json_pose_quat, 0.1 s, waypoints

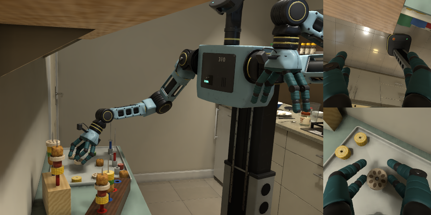R 569 -346 69, 62 17 -77, 27 -96 1, 38, tips 19 -28 131, 19 27 131, -19 29 131, -19 -29 132. L 272 433 428, 0 0 -100, 0 -100 0, 112, tips 19 66 131, 19 -66 131, -19 -66 131, -19 66 131. Base. Camera 937 971 548, -50 -85 -18, -86 50 4
{"right": {"position": [0.569, -0.346, 0.069], "rotation": [0.044, -0.931, -0.132, -0.338], "gripper": 0.038, "thumb": [0.019, -0.028, 0.131], "index": [0.019, 0.027, 0.131], "middle": [-0.019, 0.029, 0.131], "ring": [-0.019, -0.029, 0.132]}, "left": {"position": [0.272, 0.433, 0.428], "rotation": [0.001, 1.000, 0.000, -0.001], "gripper": 0.112, "thumb": [0.019, 0.066, 0.131], "index": [0.019, -0.066, 0.131], "middle": [-0.019, -0.066, 0.131], "ring": [-0.019, 0.066, 0.131]}, "base": [0.000, 0.000, 0.000]}

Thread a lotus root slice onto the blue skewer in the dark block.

{"right": {"position": [0.563, -0.249, 0.117], "rotation": [0.066, -0.922, -0.182, -0.334], "thumb": [0.019, -0.028, 0.130], "index": [0.019, 0.028, 0.131], "middle": [-0.019, 0.025, 0.130], "ring": [-0.019, -0.026, 0.131]}, "left": {"position": [0.272, 0.434, 0.428], "rotation": [-0.001, 1.000, 0.000, -0.001]}}
